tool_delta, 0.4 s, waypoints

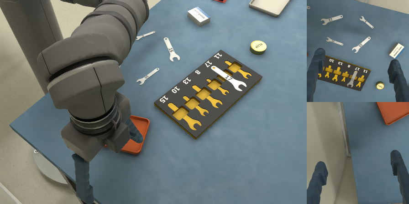R -88 519 236, 0 100 0, 58 0 82, 124. L -16 447 727, 0 100 0, 58 0 82, 124. Camera 722, -2 81 58, 100 2 0

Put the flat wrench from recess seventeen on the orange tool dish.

R499513509509495494494 L502504499
